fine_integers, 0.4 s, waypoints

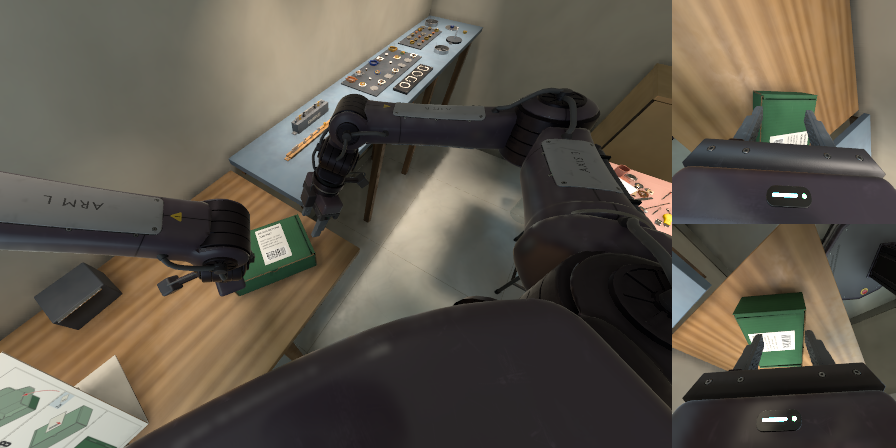R 486 -126 166, 3 34 -94, -100 1 -3, 60. L 446 99 165, 45 21 -87, 89 -1 46, 60. Base. Camera 122 -31 695, 52 -23 -82, -41 -91 0
48553,-12554,16648,-20187,20201,3161,5951,44553,9903,16481,19830,20725,7104,5982,0,0,0

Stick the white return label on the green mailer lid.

done
